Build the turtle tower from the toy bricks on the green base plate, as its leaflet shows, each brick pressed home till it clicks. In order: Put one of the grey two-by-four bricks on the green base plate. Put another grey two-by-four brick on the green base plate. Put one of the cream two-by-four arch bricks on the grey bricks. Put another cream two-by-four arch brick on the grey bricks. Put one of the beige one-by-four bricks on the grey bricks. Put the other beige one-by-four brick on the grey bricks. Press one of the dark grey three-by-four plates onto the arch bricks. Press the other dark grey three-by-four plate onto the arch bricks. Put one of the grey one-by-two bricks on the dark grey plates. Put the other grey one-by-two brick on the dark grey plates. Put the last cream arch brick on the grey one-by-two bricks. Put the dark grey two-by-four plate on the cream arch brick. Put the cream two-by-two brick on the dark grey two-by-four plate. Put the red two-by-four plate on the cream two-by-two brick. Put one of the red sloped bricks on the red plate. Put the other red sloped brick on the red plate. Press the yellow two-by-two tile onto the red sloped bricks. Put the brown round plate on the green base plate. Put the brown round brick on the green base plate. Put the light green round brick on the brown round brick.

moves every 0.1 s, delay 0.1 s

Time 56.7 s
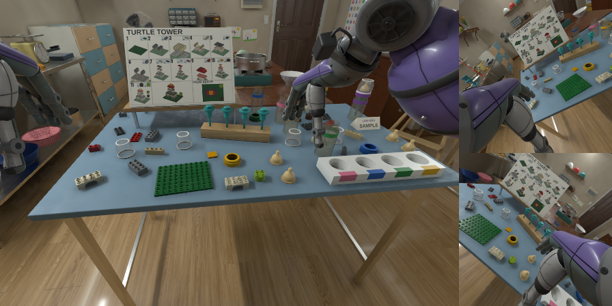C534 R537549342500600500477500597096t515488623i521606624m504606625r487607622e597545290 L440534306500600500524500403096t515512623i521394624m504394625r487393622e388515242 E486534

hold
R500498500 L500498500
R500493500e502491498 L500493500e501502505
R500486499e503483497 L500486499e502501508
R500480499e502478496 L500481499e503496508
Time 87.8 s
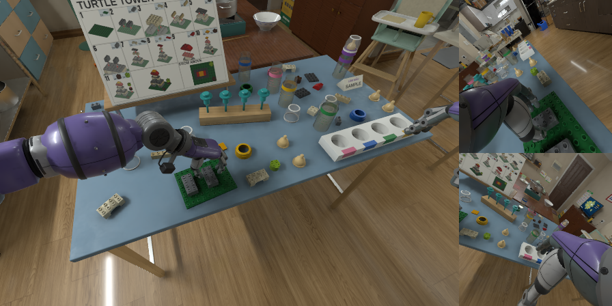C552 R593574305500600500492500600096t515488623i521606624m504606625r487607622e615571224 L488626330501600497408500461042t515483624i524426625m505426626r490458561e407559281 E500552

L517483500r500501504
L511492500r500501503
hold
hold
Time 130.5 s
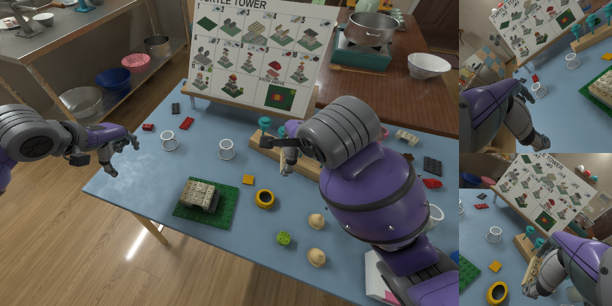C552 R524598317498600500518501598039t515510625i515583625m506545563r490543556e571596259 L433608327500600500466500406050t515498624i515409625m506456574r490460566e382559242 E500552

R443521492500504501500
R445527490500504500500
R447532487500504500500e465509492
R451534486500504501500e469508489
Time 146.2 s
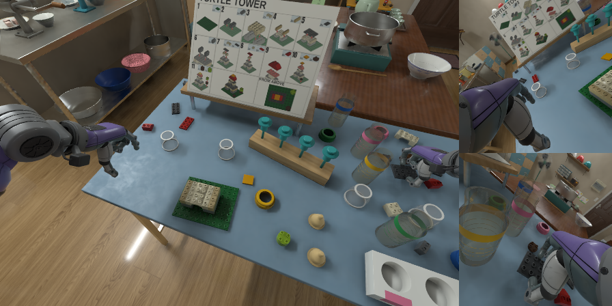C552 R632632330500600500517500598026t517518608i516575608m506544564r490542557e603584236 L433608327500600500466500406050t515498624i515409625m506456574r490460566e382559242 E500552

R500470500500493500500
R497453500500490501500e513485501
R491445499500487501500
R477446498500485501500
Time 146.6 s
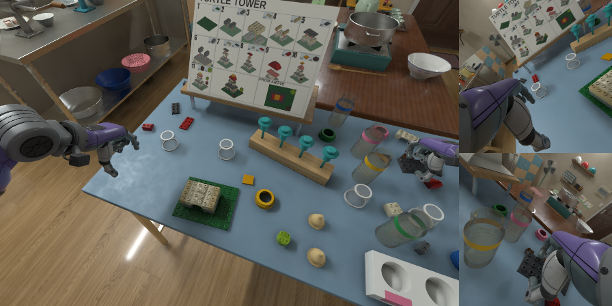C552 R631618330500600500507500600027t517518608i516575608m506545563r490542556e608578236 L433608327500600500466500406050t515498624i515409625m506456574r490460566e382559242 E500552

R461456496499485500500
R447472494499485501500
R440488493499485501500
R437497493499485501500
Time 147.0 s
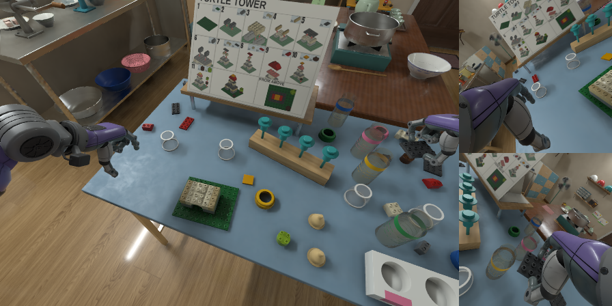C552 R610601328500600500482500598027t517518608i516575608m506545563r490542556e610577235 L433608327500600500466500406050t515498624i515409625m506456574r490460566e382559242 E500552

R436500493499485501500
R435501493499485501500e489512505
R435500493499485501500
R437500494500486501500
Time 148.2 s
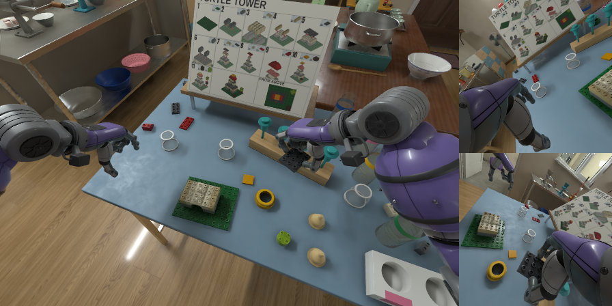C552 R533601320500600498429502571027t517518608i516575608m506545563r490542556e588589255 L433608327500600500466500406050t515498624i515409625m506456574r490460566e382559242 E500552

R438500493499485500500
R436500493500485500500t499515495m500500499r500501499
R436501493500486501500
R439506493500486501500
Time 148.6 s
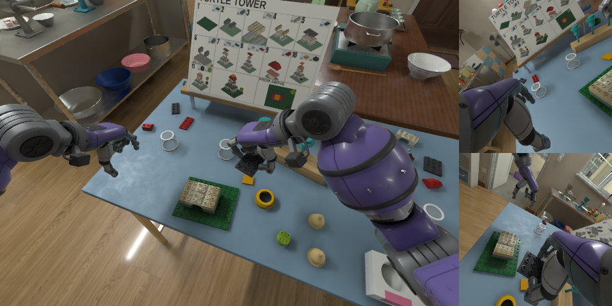C552 R503602317501600497414502552027t516519607i516575608m506545563r490543556e572591266 L433608327500600500466500406050t515498624i515409625m506456574r490460566e382559242 E500552

R440512493500486500500
R445524494500486500500e470499512
R453534495500486501500e479498508
R466537497500488501500
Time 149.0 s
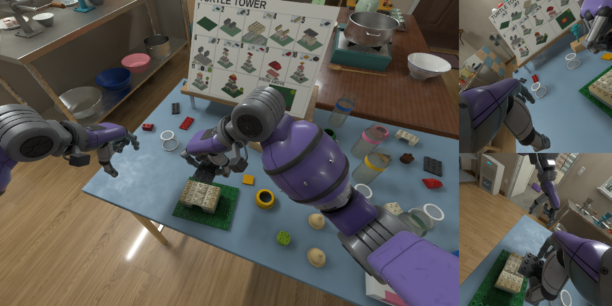C552 R483609315502600497406503535027t515519607i516575608m506545562r490543555e559590272 L434608327500600500466500406050t515498624i515409625m506456574r490460566e382559242 E500552

R479532498500492501500
R491524499500496501500
R498517500
R501509500
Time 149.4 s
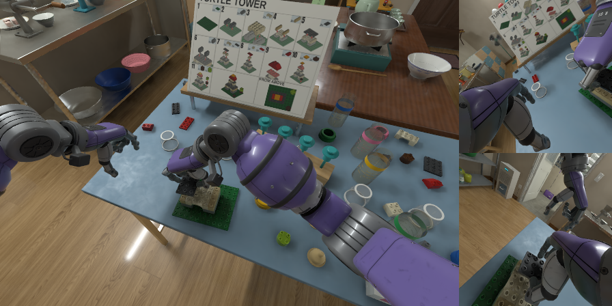C552 R474621314502600496403503525027t515519607i516575608m506545562r490543555e555592271 L434608327500600500466500406050t515498624i515409625m506456574r490460566e382559242 E500552

hold
R500500500
hold
R500501500
R501505500500501501500
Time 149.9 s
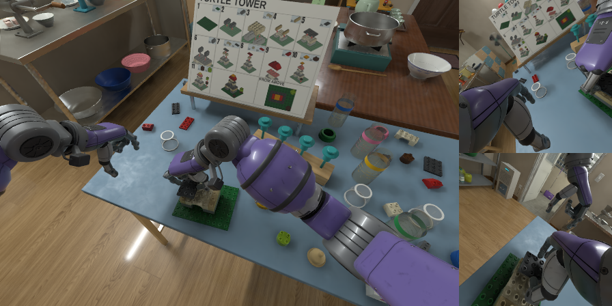C552 R475622314502600497403502525027t515519607i516575608m506545562r490543555e556592270 L433608327500600500466500406050t515498624i515409625m506456574r490460566e382559242 E500552

R502510499499503502500
R502511499499503502500
R501510499
R500507500
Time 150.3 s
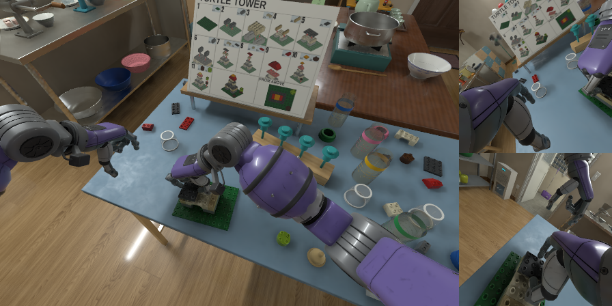C552 R475626314499600496404500528027t515519607i516575608m506545562r490543555e557594268 L433608327500600500466500406050t515498624i515409625m506456574r490460566e382559242 E500552

R500506500
R500504500
hold
Rt501514495
hold
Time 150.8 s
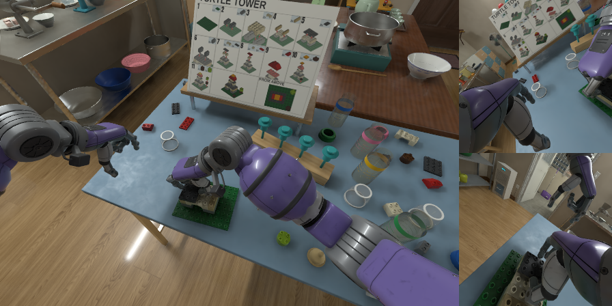C552 R475628314499600496404500528027t516519607i516576608m506545562r490543555e556594267 L433608327500600500466500406050t515498624i515409625m506456574r490460566e382559242 E500552

hold
R501504500
R501507500
R501510499
R502512499
R502515499
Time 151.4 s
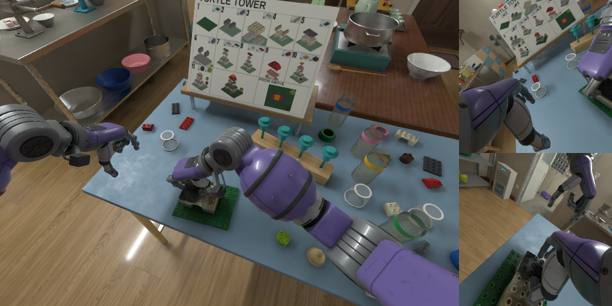C552 R475629314498600497404499528027t516519606i516576607m506545562r490543555e557594267 L433608327500600500466500406050t515498624i515409625m506456574r490460566e381559243 E500552

R502517499
hold
R502513499
R501507499
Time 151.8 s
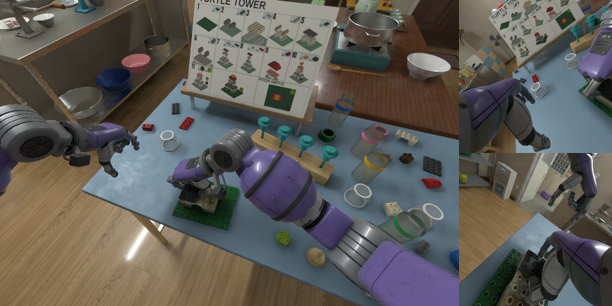C552 R475629314499600496404500528027t516519606i516577606m506545562r490543555e557595267 L433608327500600500466500406050t515498624i515409625m506456574r490460566e382559243 E500552

R499501500
R499500500
hold
hold
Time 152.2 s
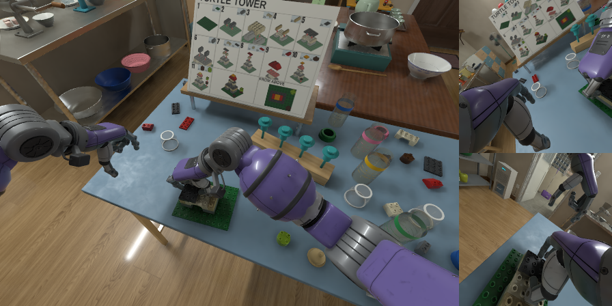C552 R475629314499600496404500528027t516519607i516576607m506545562r490543555e556594267 L433608327500600500466500406050t515498624i515409625m506456574r490460566e382559242 E500552

hold
R500504499
R501507499
R501509499
R502512499
R502515499
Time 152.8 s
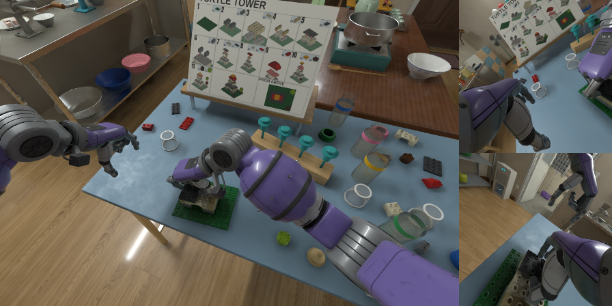C552 R475629314498600496404500528027t516519606i516576607m506545562r490543555e557595267 L433608327500600500466500406050t515498624i515409625m506456574r490460566e381559243 E500552

R502517499
R502517498
R502516498
R501510499
R500504500499500500500
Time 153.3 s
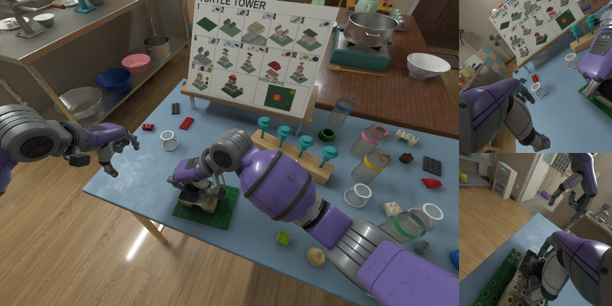C552 R475629314499600496404500528026t516520606i516577607m506545562r490543555e556595267 L433608327500600500466500406050t515498624i515409625m506456574r490460566e381559243 E500552

R499503500
hold
hold
hold
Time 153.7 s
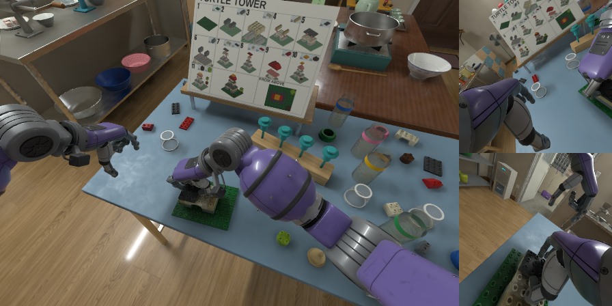C552 R475629314499600496404500528026t516520606i516577607m506545562r490543555e556594267 L433608327500600500466500406050t515498624i515409625m506456574r490460566e382559242 E500552

R500502499t501510498i502488497
R500501499t500503499i500496499
R500500499t500499500i500501500
Rt499499500
R500498500t499498501i500502502
R500495500t500497502i499502503
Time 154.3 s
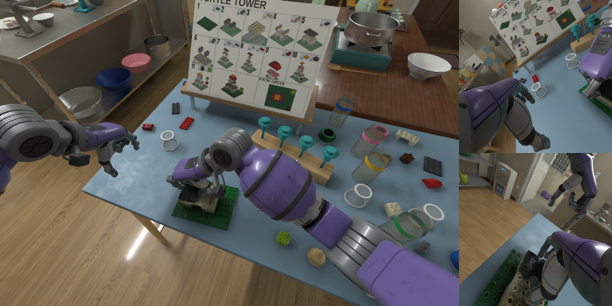C552 R475628314499600496404500528029t515518607i516579608m506545562r490543555e557594267 L433608327500600500466500406050t515498624i515409625m506456574r490460566e382559242 E500552

R500491500i499502503
R500490500t501504499i500497499m500499512r500497511
R500492501502499499500t502510499i502491498
R499496502504498499500i502489498
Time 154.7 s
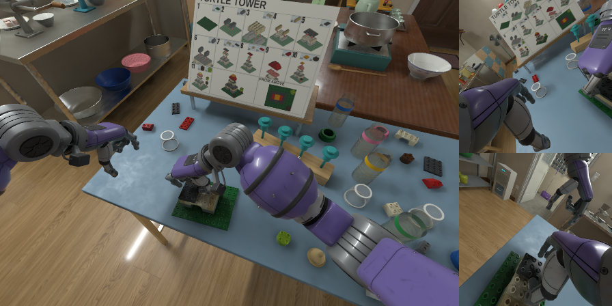C552 R475625314500600498404500527021t517522607i517574608m506543573r490540565e557594268 L433608327500600500466500406050t515498624i515409625m506456574r490460566e382559242 E500552

R499498501504499499500t501508499i501491499
hold
Rt500498500i500499500
Rt500498499i501494498m500500498r500500498
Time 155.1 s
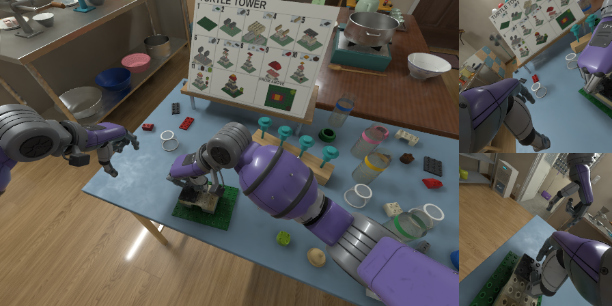C552 R475624314500600500404500527013t517528606i517568608m506544574r490540566e557594268 L433608327500600500466500406050t515498624i515409625m506456574r490460566e382559242 E500552

Rt500498500i500497500m500499500r501500500
Rt500501500i500499500m500500501
Rt500505499i500496499m500500499r500500499
Rt500501500i500500501m500501500r499500500
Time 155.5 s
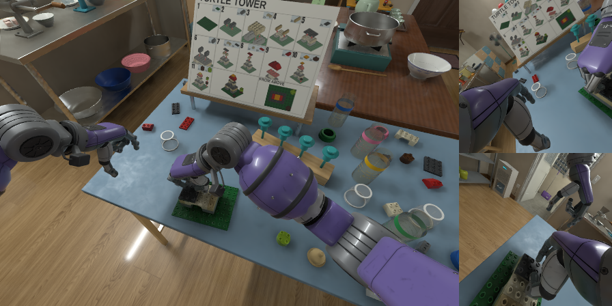C552 R475624314500600500404500527012t517527606i518565607m506543574r491540566e557594268 L433608327500600500466500406050t515498624i515409625m506456574r490460566e382559242 E500552

R500501500t500501500i500498500
R500504500t500500501i499502501m500500501r500500501
R500506500i500501500
R500507500
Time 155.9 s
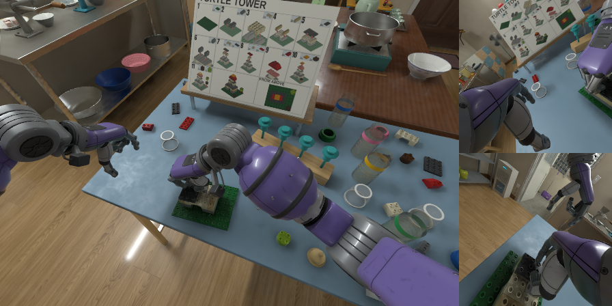C552 R475626314500600500404500527011t517529606i518565608m506544574r490540566e557594268 L433608327500600500466500406050t515498624i515409625m506456574r490460566e382559242 E500552

R500506500
R501507500
R502509499499499500500
R502511499i499501501
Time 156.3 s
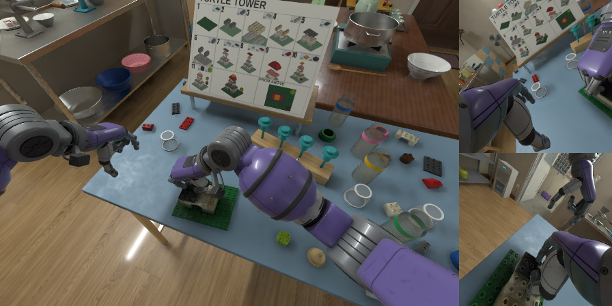C552 R475627315499600500404499526010t517529606i518564606m506544574r490540566e557594268 L433608327500600500466500406050t515498624i515409625m506456574r490460566e382559243 E500552

R502513499i499501502
R503515499
R503517499i499502503
Rt501498503
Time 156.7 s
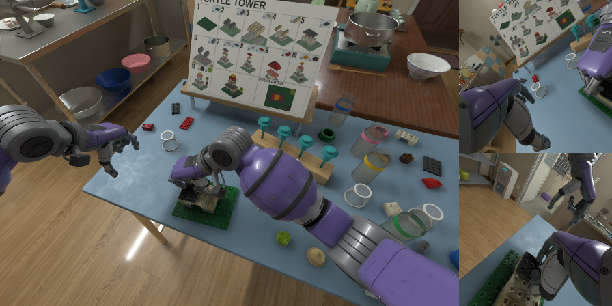C552 R475628315499600500403498526009t517530604i518565606m506544574r490540566e557594268 L433608327500600500466500406050t515498624i515409625m506456574r490460566e382559243 E500552

R503515499t501500502i500501502
R502506499t501502501i500498501m500500497r500500497
R501498499
R500490500m500500497r500500497
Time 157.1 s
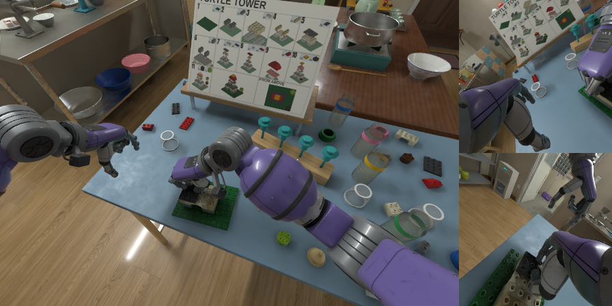C552 R475627314500600499403500526007t518531605i518564606m506544572r490540564e557594268 L434608327500600500466500406050t515498624i515409625m506456574r490460566e382559242 E500552

R499483500t500497501i500502501m500500502r500500502
R500487500
R500495500
R500500500
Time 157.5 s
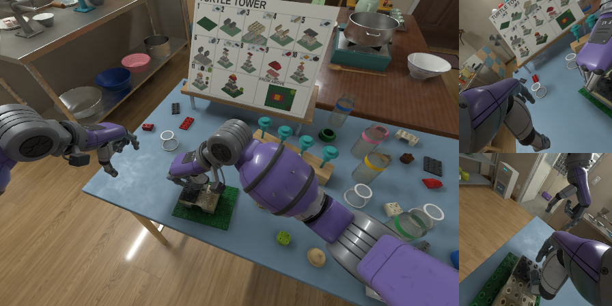C552 R475623314500600500403500526011t518529606i518565607m506544574r490540566e557593269 L433608327500600500466500406050t515498624i515409625m506456574r490460566e382559242 E500552

Rm500500501
R501500500500501500500t499497500i499503500
R507498501500503500500t499491501i499509500
R516495502500505500500t498487503i498513501
R526492504500508500500t498490501
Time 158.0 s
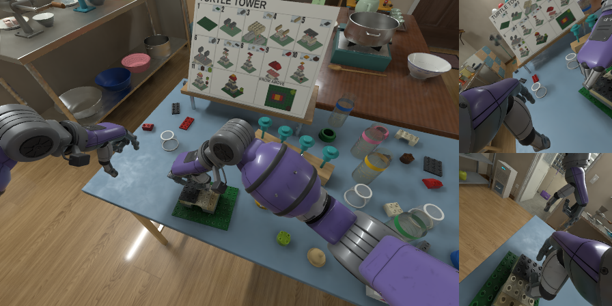C552 R478622314500600500405500530023t517521607i517573608m506544574r490540566e559593268 L433608327500600500466500406050t515498624i515409625m506456574r490460566e382559242 E500552

R532490505500510500500t499494500
R530490505500510500500
R524492504500508500500
R513495502
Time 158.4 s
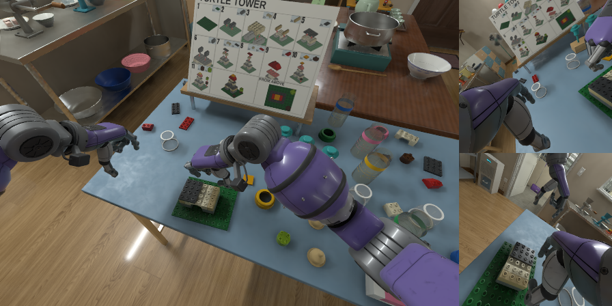C552 R490618316500600500409500542031t516515607i516579608m506544574r490540566e568593265 L433608327500600500466500406050t515498624i515409625m506456574r490460566e382559242 E500552

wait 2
R500501500
hold
R500500500500501500500
R500500500 B500498500
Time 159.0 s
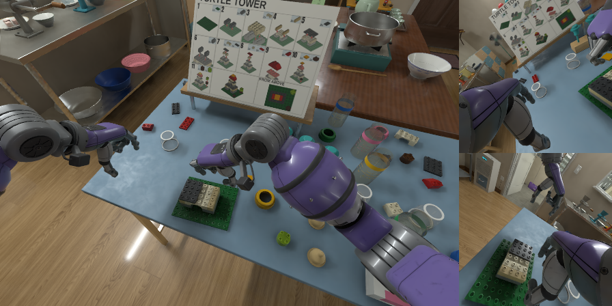C552 R491617317500600500410500544031t516515607i516579608m506544574r490540566e569593265 L433608327500600500466500406050t515498624i515409625m506456574r490460566e382559242 E500552

B501493500
B502486499
B502478499
B503471498
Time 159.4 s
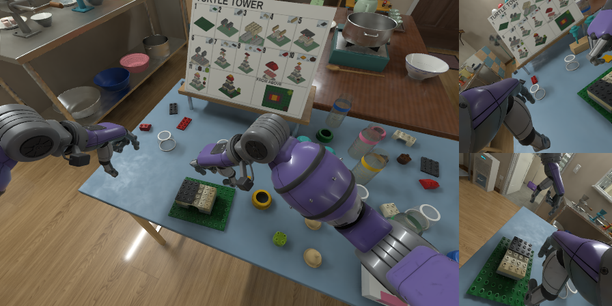C552 R491617317500600500410500544031t516515607i516579608m506544574r490540566e569593265 L434608327501600500466500406050t515498624i515409625m506456574r490460566e382559242 E500552

B503467498
B503467498
B503469499
B503471499
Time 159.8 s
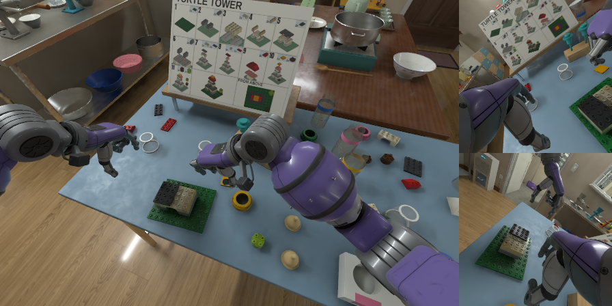C552 R491617317500600500410500544031t516515607i516579608m506544574r490540566e568593265 L433608327500600500466500406050t515498624i515409625m506456574r490460566e382559242 E500552

B503476499
B502482499
B501490500
hold
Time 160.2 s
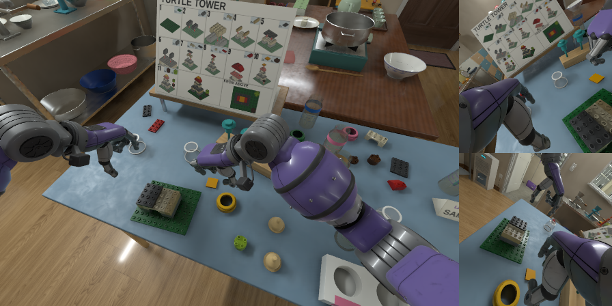C552 R491617317499600500410499544031t516515607i516579608m506544574r490540566e568593265 L433608327500600500466500406050t515498624i515409625m506456574r490460566e381559242 E500552

hold
hold
hold
hold
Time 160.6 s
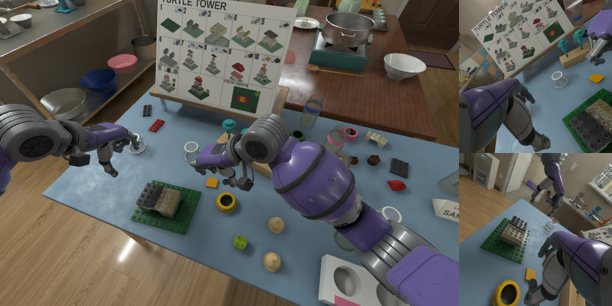C552 R491617317500600500410500544031t516515607i516579608m506544574r490540566e569593265 L434608327500600500466500406050t515498624i515409625m506456574r490460566e382559242 E500552

hold
hold
R512491502500505500500t499496506i499504506
R526480504500510500500
R540471506500514500500
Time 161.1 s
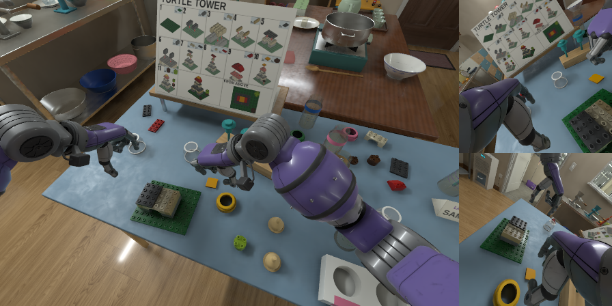C552 R495615317500600500412500548034t515513610i515581612m506544574r490540566e572592264 L434608327500600500466500406050t515498624i515409625m506456574r490460566e382559242 E500552

R548469508500517500500
R556470509500519500500
R560475509499519500500
R562483510499519499500
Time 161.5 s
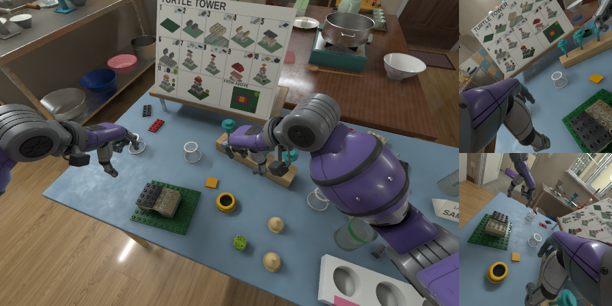C552 R515602320499600501427499568037t515511613i515583614m506544574r490540566e585588261 L433608327500600500466500406050t515498624i515409625m506456574r490460566e382559242 E500552

R565490511500520499500
R565496511500520499500
R565499510500519500500
R564500510500519500500e523491476
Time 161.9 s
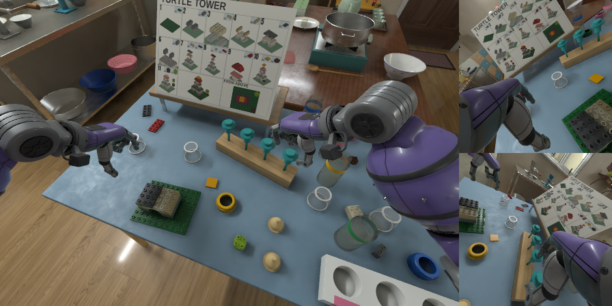C552 R542598324499600500449500586037t515511613i515583614m506544574r490540566e598583251 L433608327500600500466500406050t515498624i515409625m506456574r490460566e382559242 E500552

R565500511500520499500
R563500510500519499500
R565500511500519499500
R565502510500519500500
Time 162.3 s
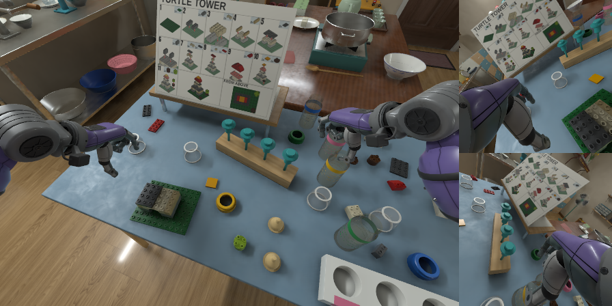C552 R570598329500600500475500597037t515511613i515583614m506544574r490540566e606579243 L433608327500600500466500406050t515498624i515409625m506456574r490460566e382559242 E500552

R564505510500519500500
R564511510500520499500
R562518510500520499500
R560525510500520499500
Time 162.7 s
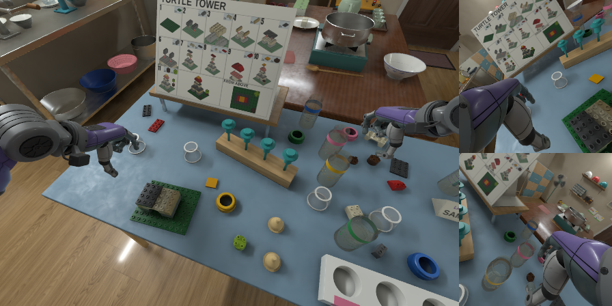C552 R597601333499600500503500600037t515511613i515583614m506544574r490540566e609576238 L433608327500600500466500406050t515498624i515409625m506456574r490460566e382559242 E500552

R556531509500519499500
R552536509500519499500
R550539509500519499500
R548539508500518499500
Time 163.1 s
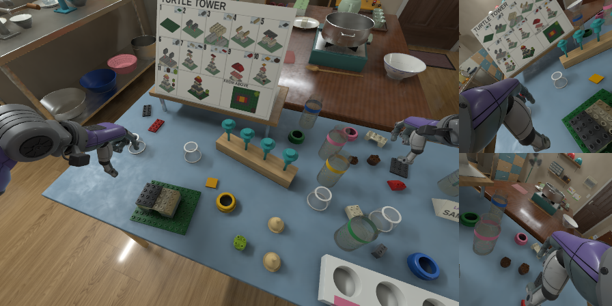C552 R620615336499600500531501595037t515511613i515583614m506544574r490540566e607579240 L433608327500600500466500406050t515498624i515409625m506456574r490460566e382559242 E500552

R542535507500516499500
R531527506500513499500
R520518504501509499500
R510509503
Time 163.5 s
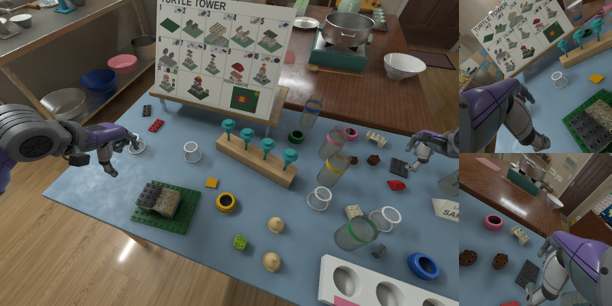C552 R636627339499600499550501586037t515511613i515583614m506544574r490540566e604580246 L433608327500600500466500406050t515498624i515409625m506456574r490460566e382559242 E500552

hold
R499500501500500499500
hold
hold
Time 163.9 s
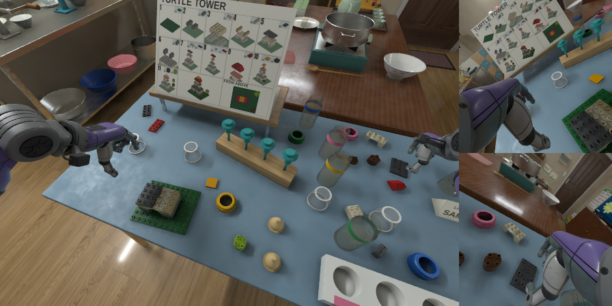C552 R638629339500600500552500585037t515511613i515583614m506544574r490540566e604580246 L433608327500600500466500406050t515498624i515409625m506456574r490460566e382559242 E500552

hold
hold
R500510500
R500519500
R499521500
